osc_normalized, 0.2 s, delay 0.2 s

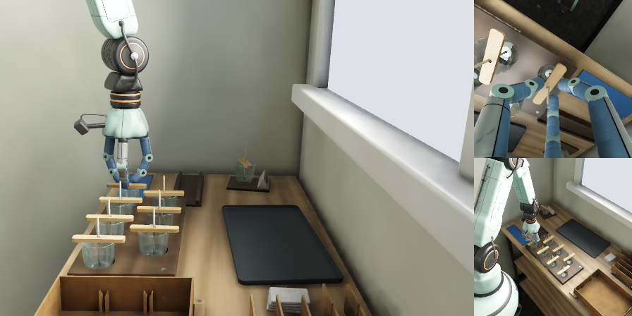R 312 142 75, -1 0 -100, 0 100 0, 22, tips 0 -23 147, 15 9 147, -15 9 148. Base. Camera 475 -847 390, 6 96 -26, 100 -5 4

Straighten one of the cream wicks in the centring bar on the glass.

[0.003, -0.008, 0.118, 0.001, -0.002, 0.101, 0.81, 0.000, 0.009, -0.007, -0.029, -0.017, -0.015, 0.029, -0.013, -0.014, 0.000, 0.000, 0.000]
